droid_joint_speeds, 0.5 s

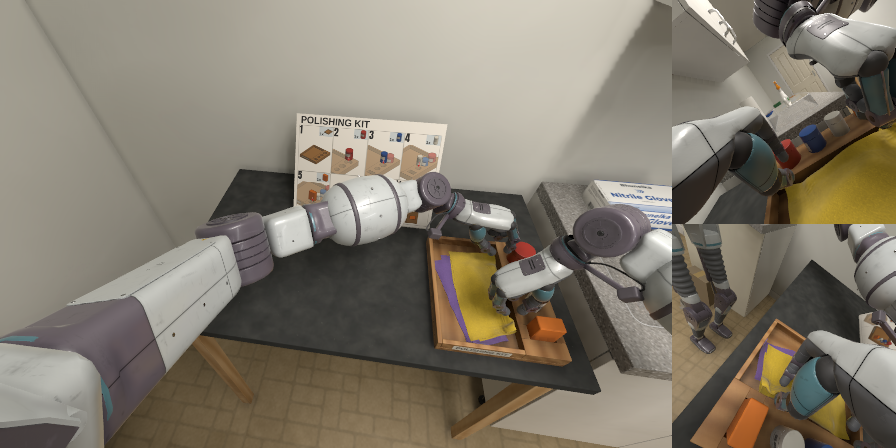R joints 53 59 -53 109 84 -77 -56, 542 -282 72, 3 -25 -97, -9 96 -25, 3, tips 22 42 153, 24 75 154, 9 55 93. L joints 68 11 -71 69 109 -38 -62, 708 -268 75, 3 -48 -87, -7 87 -48, 4, tips 22 -40 153, 24 -76 155, 9 -54 93. Torso joints 546. Base. Head 14 47. Camera 136 18 685, 66 16 -73, 24 -97 0

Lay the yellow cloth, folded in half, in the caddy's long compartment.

[0.17, -0.08, 0.04, 0.27, 0.03, -0.20, 0.38, 0.82, -0.001, -0.039, 0.003, -0.004, 0.034, 0.002, 0.000, 0.000, 0.003, 0.13, 0.33, -0.03, 0.49, -0.05, 0.01, 0.34, 0.82, 0.000, 0.025, 0.000, -0.001, -0.024, 0.001, 0.000, 0.000, 0.000, 0.000, 0.000, 0.000, 0.000, 0.00, 0.00]
